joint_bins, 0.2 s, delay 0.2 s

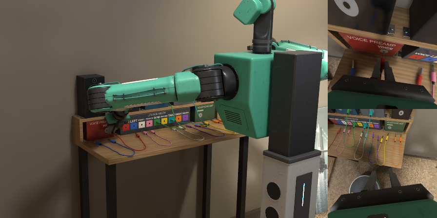R joints 86 86 -66 139 89 -80 35, 433 -331 282, 44 16 -88, 34 -94 0, 37. L joints 76 49 -94 93 44 -52 62, 740 295 49, 64 1 -77, 0 -100 -1, 12. Torso joints 663. Base. Camera -1108 1249 632, 80 -55 -22, -56 -83 1

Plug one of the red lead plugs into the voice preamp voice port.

128 128 128 128 128 128 128 85 131 126 124 122 132 133 126 0 129 128 128 128
